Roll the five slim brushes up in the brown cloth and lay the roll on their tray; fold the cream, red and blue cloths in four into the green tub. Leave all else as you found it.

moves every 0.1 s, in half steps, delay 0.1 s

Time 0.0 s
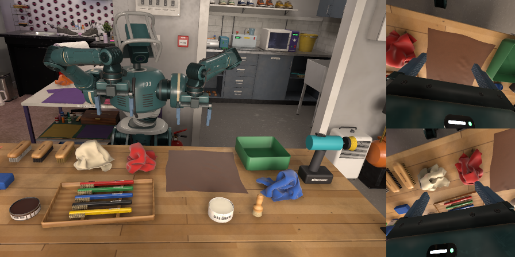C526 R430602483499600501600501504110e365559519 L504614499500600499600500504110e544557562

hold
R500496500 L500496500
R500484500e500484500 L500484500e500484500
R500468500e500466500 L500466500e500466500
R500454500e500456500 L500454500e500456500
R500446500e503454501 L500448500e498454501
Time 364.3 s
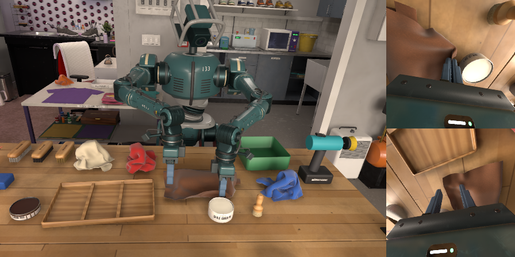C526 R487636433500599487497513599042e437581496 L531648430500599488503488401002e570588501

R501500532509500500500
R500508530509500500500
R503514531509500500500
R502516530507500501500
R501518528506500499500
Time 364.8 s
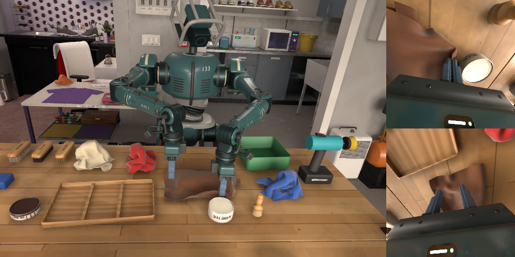C526 R488638442500600495497505600042e433582496 L531648430500599488503488401002e570588501

R500520524506500499500
R500516520504500500500
R500512515503500501500
R500506509
hold
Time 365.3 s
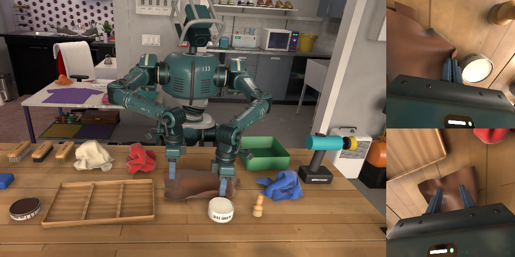C526 R488642448500600499497501600042e430584497 L531648430500599488503488401002e570588501

R500500500
hold
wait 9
R500508500
R500518500502500499500
R503526501
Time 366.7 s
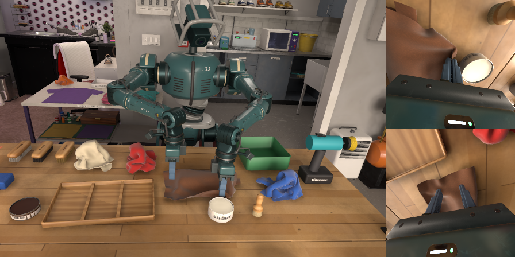C526 R488642448500600499497501600042e430585497 L531648430500599488503488401002e570588501

R503528501
R501528502
R501526502e504506498
R501524502
R500518500
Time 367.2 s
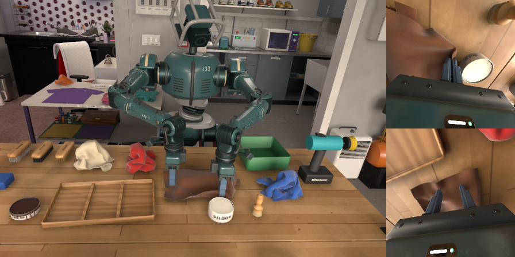C526 R488649448500600500497500600042e431588497 L531648430500599488503488401002e570588501

R500510500
hold
R500500500500500500497
R500500500500500500496
hold
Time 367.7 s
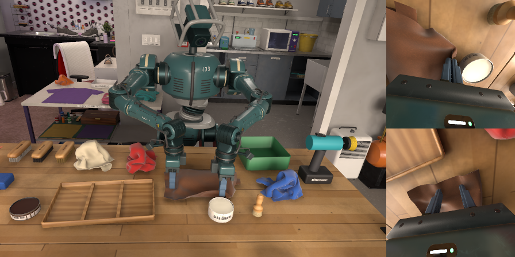C526 R488652448500600500497500600039e431589497 L531648430500599488503488401002e570588501

R500500500500500500503
hold
hold
hold
hold
R500504500
